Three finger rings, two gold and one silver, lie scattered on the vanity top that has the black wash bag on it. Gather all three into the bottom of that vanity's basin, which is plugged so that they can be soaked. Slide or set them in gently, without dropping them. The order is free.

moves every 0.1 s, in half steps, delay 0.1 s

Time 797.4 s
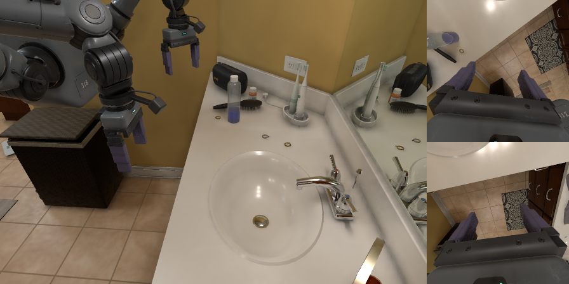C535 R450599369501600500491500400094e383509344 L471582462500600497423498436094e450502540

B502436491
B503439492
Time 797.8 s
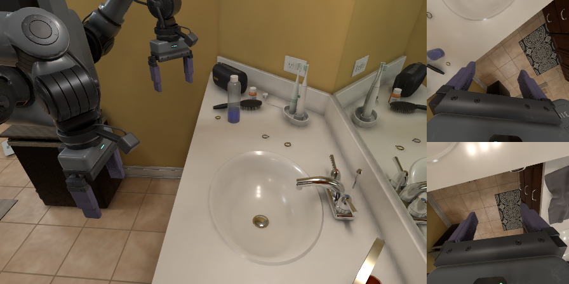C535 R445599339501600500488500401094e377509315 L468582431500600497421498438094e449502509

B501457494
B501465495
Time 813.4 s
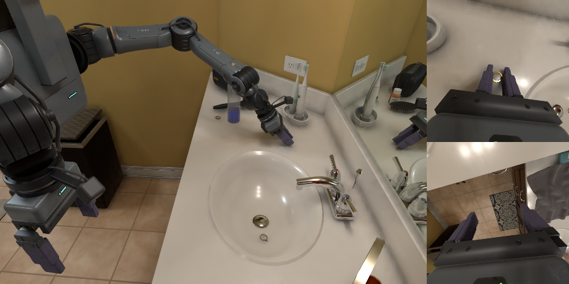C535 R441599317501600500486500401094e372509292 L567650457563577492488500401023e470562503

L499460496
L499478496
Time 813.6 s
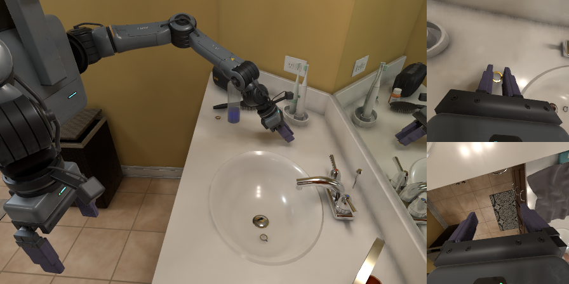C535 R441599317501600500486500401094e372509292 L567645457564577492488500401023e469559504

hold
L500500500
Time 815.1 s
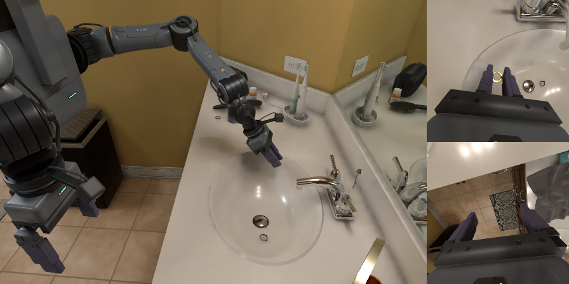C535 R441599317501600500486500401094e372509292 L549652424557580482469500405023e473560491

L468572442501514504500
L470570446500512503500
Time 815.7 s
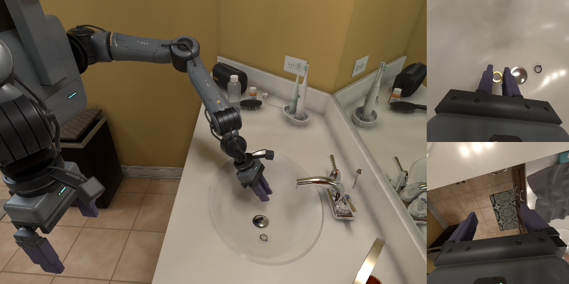C535 R441599317501600500486500401094e372509292 L540673407552582476457500410023e473574478

L496536496
L499534499500500500510e496518484
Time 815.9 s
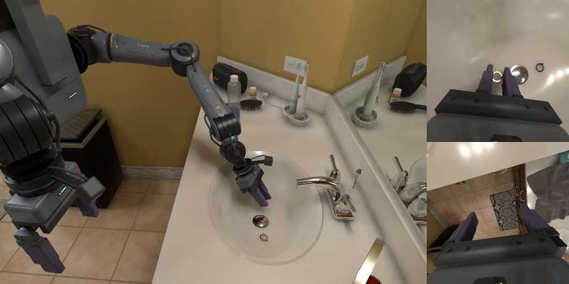C535 R441599317501600500486500401094e372509292 L539678405552582475456500410023e473577476

L499520499
hold
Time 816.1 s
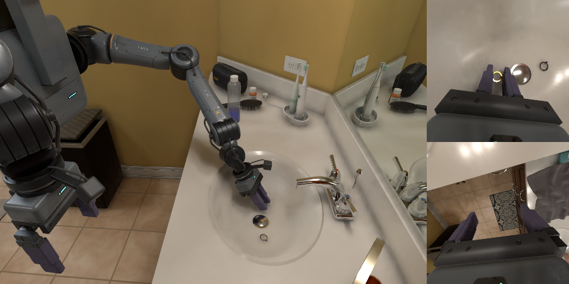C535 R441599317501600500486500401094e372509292 L539682405552582475456500410023e472579475

hold
hold
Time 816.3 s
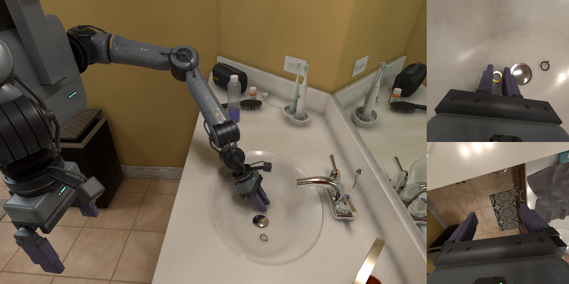C535 R441599317501600500486500401094e372509291 L539682405552582475456500410028e472579474

L500500500
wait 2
L499476501
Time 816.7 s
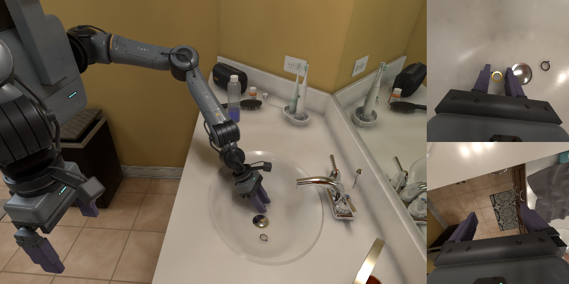C535 R441599317501600500486500401094e372509291 L539682405552582475456500410033e472579474

L496452507500498500500
L494442517500496500500
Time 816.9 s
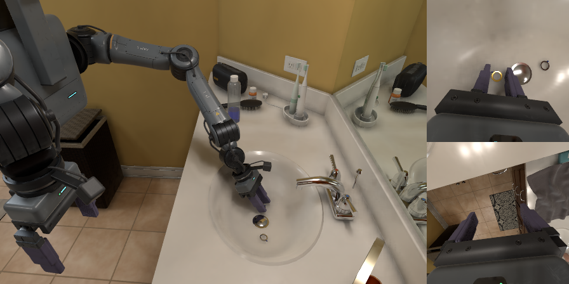C535 R441599317501600500486500401094e372509291 L539680405552582475456500410033e472578475

L486440525500492500511
L477432539500488500500
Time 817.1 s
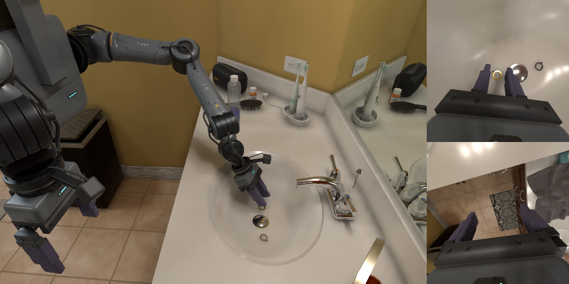C535 R441599317501600500486500401094e372509291 L538674407552582476457500409033e473573479

L470424552500484500500
L467422558501482501500e494444556
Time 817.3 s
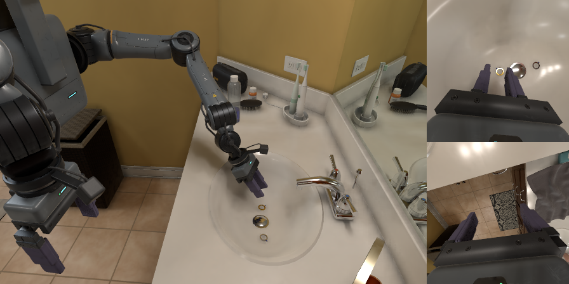C535 R441599317501600500486500401094e372509291 L535666411553582478462500408033e473568485

L464424560500480503500e489444555
L460430565499480501500e485450559
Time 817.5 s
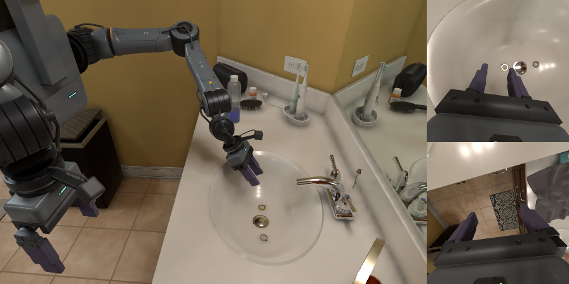C535 R441599317501600500486501401094e371509292 L532657417554582482468500405044e473562491

L455440572501482501500
L450454577501482501500
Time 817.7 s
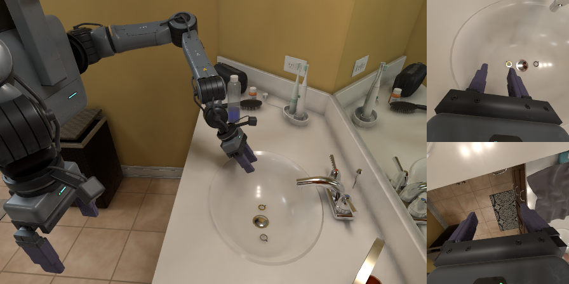C535 R441599317501600500486500401094e371509292 L527649424556582485475499403044e471556498

L447462580501480501500
L442476584501480501500
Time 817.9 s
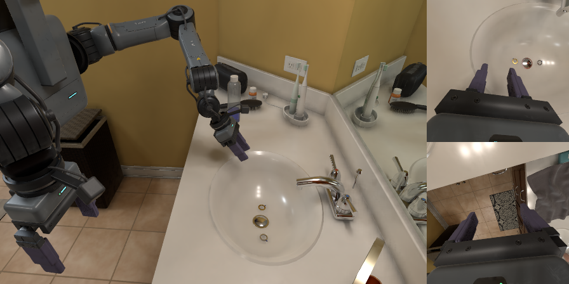C535 R441599317501600500486501401094e371509292 L522643433556582489482500402044e468552505

L441486586500480500500
L440494587501480501500e468490559
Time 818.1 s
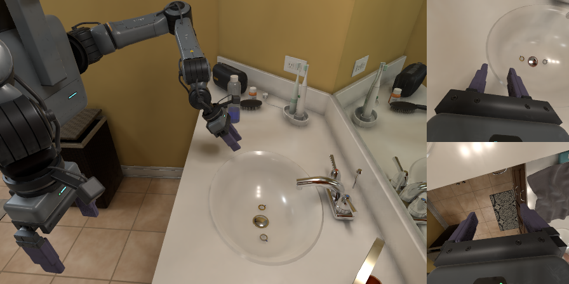C535 R441599317501600500486501401094e371509292 L515640442557582494489500401044e465550513

L444498588501480501500e465492559
L451500593501480501500e458498566
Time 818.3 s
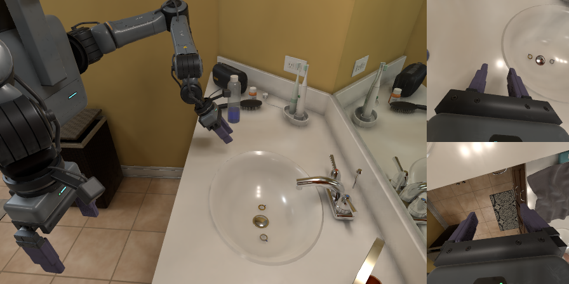C535 R441599317501600500486501401094e371509292 L508639452557582498496500400044e461549519

L456500596500480503500e451506570
L468500601501482501500e441510574
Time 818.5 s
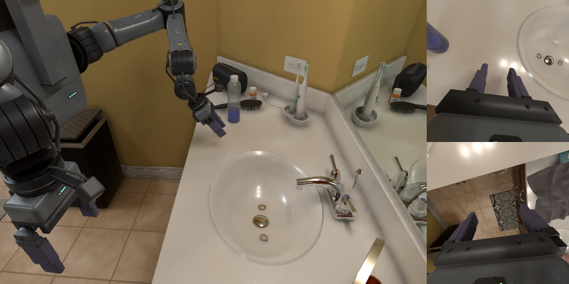C535 R441599317501600500486500401094e372509291 L503639462557582502504500400044e457549527

L480500603500484500500e428516578
L492500603500486500500e421524577
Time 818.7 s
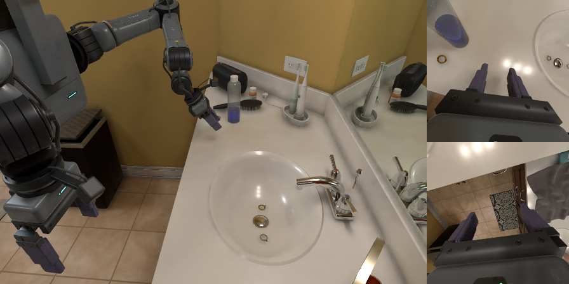C535 R441599317501600500486501401094e372509291 L499639473556583506511500401044e450550535

L503500603501488501500e416530571
L513502602500488500500e416536563
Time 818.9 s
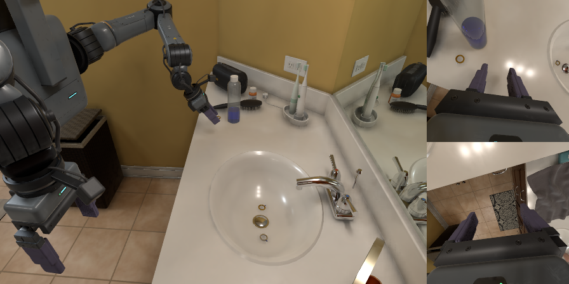C535 R441599317501600500486501401094e371509292 L498639484556583509516500401044e441553544

L519500599500488500500e420536550
L516500582500490500500
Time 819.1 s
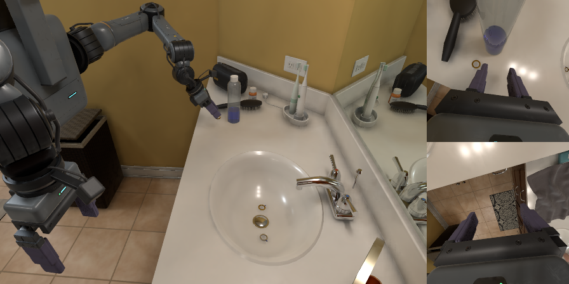C535 R441599317501600500486501401094e371509291 L499639496555583512521500402044e431557551

L511500560500492500500
L507500530
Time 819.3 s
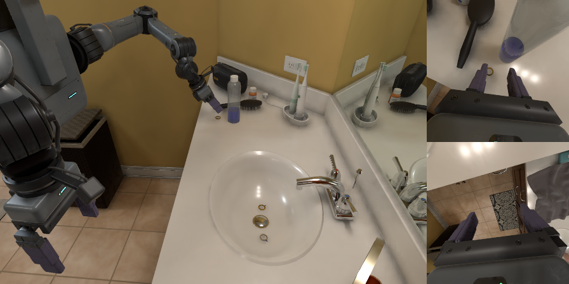C535 R441599317501600500486501401094e371509292 L501639506554583514525500403044e424560555

L503500509
hold
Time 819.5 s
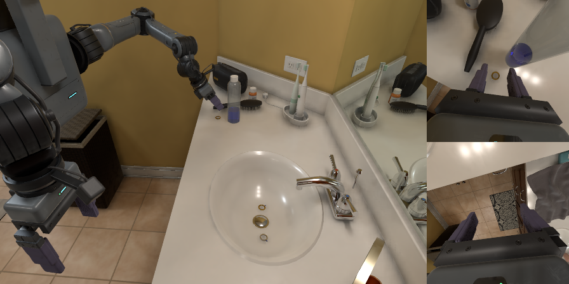C535 R441599317501600500486500401094e371509292 L502639510554583515527500404044e421561557

hold
L501522504
